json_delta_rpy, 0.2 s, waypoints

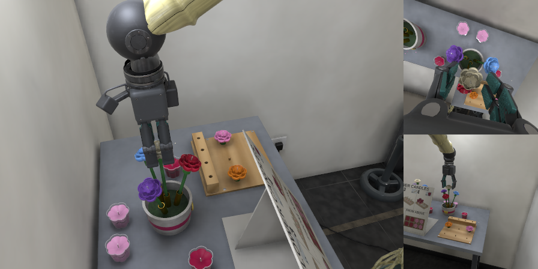R 809 -198 234, -1 0 -100, 6 -100 0, 62. Camera 777 293 671, -8 -75 -65, -99 15 -4

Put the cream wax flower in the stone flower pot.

{"arm": {"position": {"x": -1.3, "y": 0.9, "z": 45.0}, "rotation": {"roll": -0.1, "pitch": 0.0, "yaw": 0.0}, "grip": 0.80}}
